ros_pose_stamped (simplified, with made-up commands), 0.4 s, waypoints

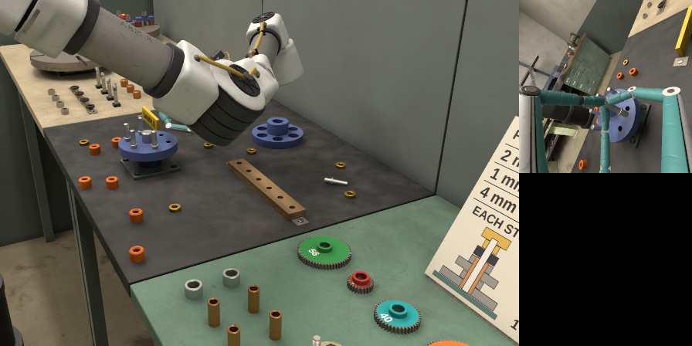R 441 41 106, -68 64 -37, 34 -18 -92, 6, tips 0 -8 165, 9 5 166, -9 5 166. Base. Camera -199 -910 524, 64 63 -44, 71 -71 1
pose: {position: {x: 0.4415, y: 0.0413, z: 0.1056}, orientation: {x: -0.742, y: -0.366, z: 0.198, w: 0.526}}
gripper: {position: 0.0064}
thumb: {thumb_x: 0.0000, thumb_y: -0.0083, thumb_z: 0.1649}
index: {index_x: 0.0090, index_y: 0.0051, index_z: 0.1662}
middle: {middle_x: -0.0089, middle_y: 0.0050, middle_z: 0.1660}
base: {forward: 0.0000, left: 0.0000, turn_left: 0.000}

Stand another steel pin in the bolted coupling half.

pose: {position: {x: 0.4300, y: 0.0594, z: 0.0998}, orientation: {x: -0.745, y: -0.330, z: 0.234, w: 0.531}}
gripper: {position: 0.0000}
thumb: {thumb_x: 0.0000, thumb_y: -0.0063, thumb_z: 0.1643}
index: {index_x: 0.0028, index_y: 0.0028, index_z: 0.1630}
middle: {middle_x: -0.0021, middle_y: 0.0037, middle_z: 0.1629}
base: {forward: 0.0000, left: -0.0006, turn_left: 0.000}
